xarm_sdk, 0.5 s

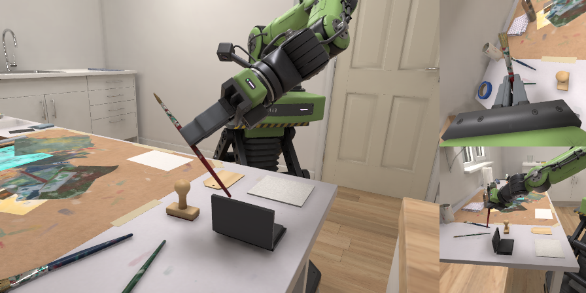R 528 -336 946, 7 -84 -54, -86 22 -45, 9. Camera 967 -412 1060, -92 25 -28, 26 97 2
arm.set_servo_cartesian([527.9, -336.4, 946.4, -140.0, -45.0, -135.0])
arm.set_gripper_position(83)

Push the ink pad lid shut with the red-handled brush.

arm.set_servo_cartesian([521.9, -331.2, 921.9, -140.0, -45.0, -134.9])
arm.set_gripper_position(3)
